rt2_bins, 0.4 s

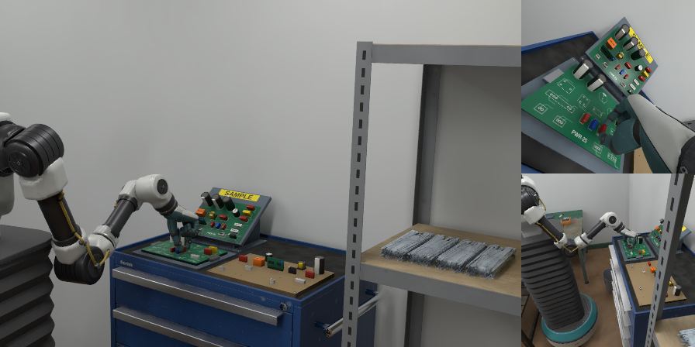R 524 -296 30, 0 -17 -99, 97 -25 4, 5, tips 15 33 124, 16 62 126, 7 44 65, -10 42 59, -21 41 53. Base. Camera -1160 -1129 590, 93 33 -18, 34 -94 3

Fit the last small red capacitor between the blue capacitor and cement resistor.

0 127 126 126 129 126 124 255 128 128 128 128 128 128 128 128 128 128 128 128 128 128 128 128 128 128
